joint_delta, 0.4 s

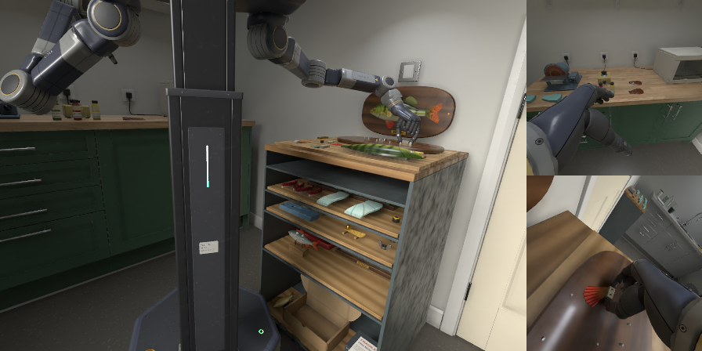R joints 61 78 86 38 -113 -64 65, 71 -811 905, -1 0 -100, -90 -43 1, 16, tips 15 26 124, 15 69 125, 6 45 63, -10 43 56, -22 42 51. L joints 81 54 -34 135 61 -98 62, 400 318 1161, 51 -39 -76, -77 -61 -21, 96, tips 15 12 123, 21 -106 124, 4 -106 125, -13 -107 122, -28 -104 102. Torso joints 590. Base. Camera -756 44 1010, 92 -29 -26, -28 -96 4

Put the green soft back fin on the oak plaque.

R480519494564489438472510t500493500i500505500m500500506r500498505l501497505 L501498499501499500499500 B500500500
